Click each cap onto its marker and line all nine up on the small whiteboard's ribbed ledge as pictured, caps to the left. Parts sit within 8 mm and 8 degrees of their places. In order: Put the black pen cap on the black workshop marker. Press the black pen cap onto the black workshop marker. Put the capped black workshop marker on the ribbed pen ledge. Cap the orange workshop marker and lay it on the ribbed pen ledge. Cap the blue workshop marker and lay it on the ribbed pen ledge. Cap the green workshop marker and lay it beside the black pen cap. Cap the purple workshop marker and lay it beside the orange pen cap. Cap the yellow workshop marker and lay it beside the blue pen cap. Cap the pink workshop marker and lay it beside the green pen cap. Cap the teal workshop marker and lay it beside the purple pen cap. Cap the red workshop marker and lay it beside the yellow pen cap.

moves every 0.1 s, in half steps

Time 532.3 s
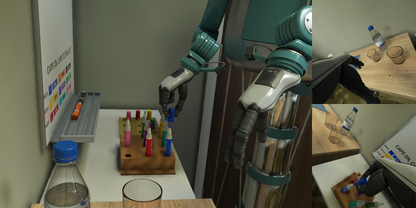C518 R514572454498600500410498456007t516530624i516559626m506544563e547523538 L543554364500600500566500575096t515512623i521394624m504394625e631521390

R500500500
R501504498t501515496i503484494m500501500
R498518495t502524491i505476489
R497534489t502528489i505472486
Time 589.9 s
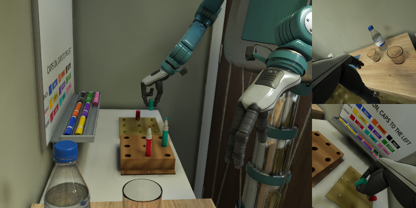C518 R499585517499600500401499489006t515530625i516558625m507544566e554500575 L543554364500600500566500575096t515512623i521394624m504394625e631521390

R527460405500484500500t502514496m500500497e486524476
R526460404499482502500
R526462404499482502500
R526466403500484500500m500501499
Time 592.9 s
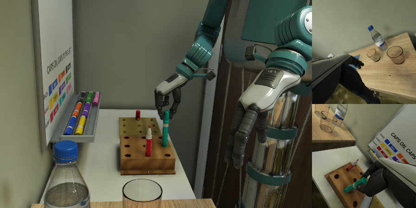C518 R511577469498600499407498462006t515531624i516558626m507545563e551519551 L543554364500600500566500575096t515512623i521394624m504394625e631521390

R481402505507502504500t502523492
R458414513512506507500t503523492i505476490
R432438520520510509500
R415462526525514512500
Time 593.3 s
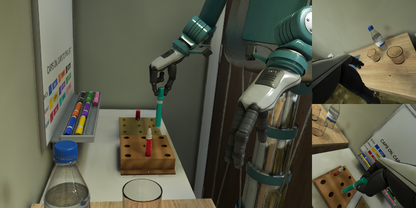C518 R503560472494600507406497466006t516530624i516558626m507545563e545518549 L543554364500600500566500575096t515512623i521394624m504394625e631521390

R408474529526514515500i504477490
R407476528526514515500e448494471
R406480530528514516500t502522492
R404484529528514516500
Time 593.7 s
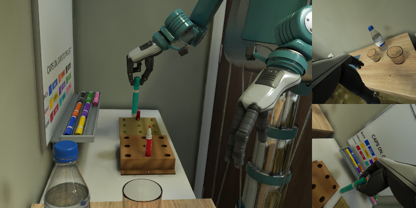C518 R484555479486595527404493475005t514531624i520558626m507545562e535518543 L543554364500600500566500575096t515512623i521394624m504394625e631521390

R406492530528514516500t504522492
R406498530528514516500t506522493
R407506531525514516500
R412510527524512515500t507522492
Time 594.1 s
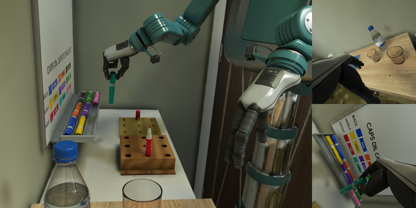C518 R466554485481587545402488482005t514531624i520558626m507545562e526516535 L543554364500600500566500575096t515512623i521394624m504394625e631521390

R431510521519510511500
R454506513514506508500
R478504506t507522492
hold
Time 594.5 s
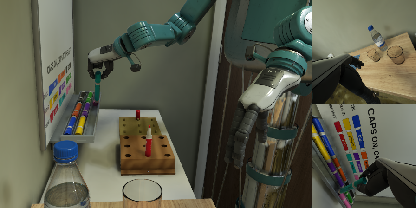C518 R453555490478579557402483486005t516531624i520558626m507545562e522515530 L543554364500600500566500575096t515512623i521394624m504394625e631521390

hold
hold
hold
hold
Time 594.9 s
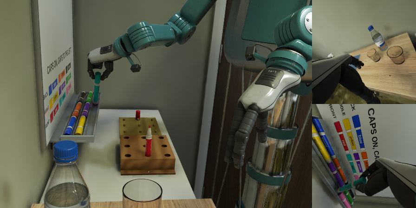C518 R453555490478579557403483486006t518531624i520558626m507545562e522515531 L543554364500600500566500575096t515512623i521394624m504394625e631521390

hold
R496522503498500499500
R495544502494500494500t504519493i500479491
R494556483490500490500t504517495i499482493e498502483
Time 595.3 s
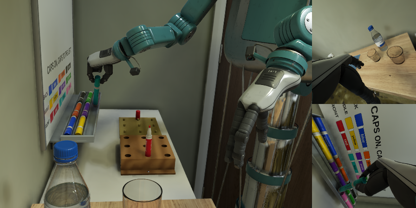C518 R452558490478580556402483486006t519531624i520558626m507545562e523515530 L543554364500600500566500575096t515512623i521394624m504394625e631521390

R494554462484498487500t504515496
R493558455481498485500t503514496i495484493
R492564461480498482500t501514496i499486495
R493566476482500483500t500514496i501489496
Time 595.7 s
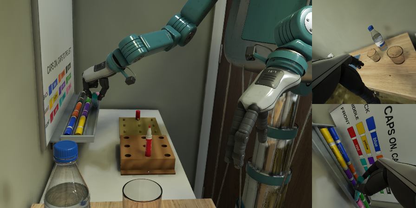C518 R451572482488588545401493487007t521529625i516557625m507545562e522516523 L543554364500600500566500575096t515512623i521394624m504394625e631521390

R493560487484500487500t500514496i502491497
R494546494489500491500t501513496
R497532498492498493500
R501518498i501489496
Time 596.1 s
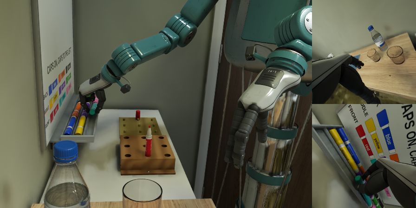C518 R450582480495592538401500487007t519530624i516559626m507545562e522516519 L543554364500600500566500575096t515512623i521394624m504394625e631521390

Rt501512497
R500500500
hold
hold
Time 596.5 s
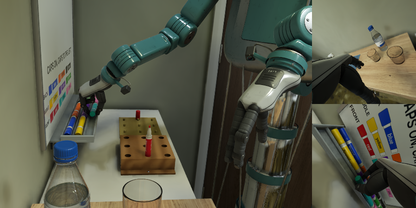C518 R450583479495593538401500486007t519530625i516558626m507545562e522516519 L543554364500600500566500575096t515512623i521394624m504394625e631521390

R499500502496500500500t501506499i501495499
R499500502494500499500t500500499i500500501
R501498503494502499500t500499500i500501500
Rt500498500i500501499
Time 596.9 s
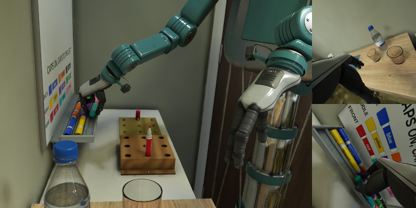C518 R450583480495594535401500486009t518528624i516560627m507545562e522516520 L543554364500600500566500575096t515512623i521394624m504394625e631521390

R500498500497500501500t500498500i500502499
R498496499497500501500t500498500i499503500
R500486500496500500500t499493500i499510500m500499504
R501474503494500499500t498493500i499511500
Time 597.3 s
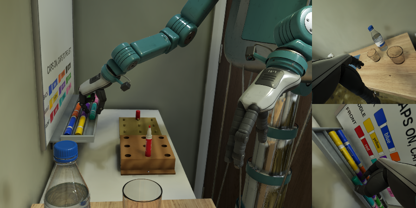C518 R450582479495595532401500487014t518525625i515564626m507544563e522516522 L543554364500600500566500575096t515512623i521394624m504394625e631521390

R506456517494500499500t498496500m500499508
R516446534494502499500t498499500i500504500m500500505
R530460562494506499500m499500506
R541486587491508500500m500500502e532490600
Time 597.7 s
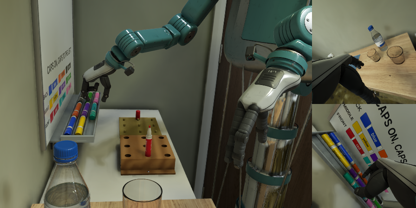C518 R454573486496596528401500488022t516521625i515573626m507543571e525515533 L543554364500600500566500575096t515512623i521394624m504394625e631521390

R548506600489508499500m500500502
R548514600488508500500m500500502
R547522597489510499500
R546530594489510499500
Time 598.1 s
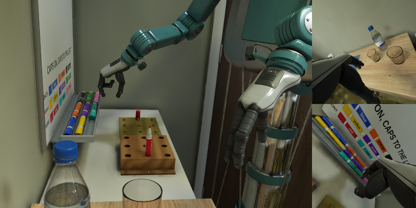C518 R462575504497598521400499494022t516521625i515573626m506543573e534512554 L543554364500600500566500575096t515512623i521394624m504394625e631521390

R544538593489510499500
R543540592488508500500
R544542590488508500500e548470554
R544542590491508500500e546470546
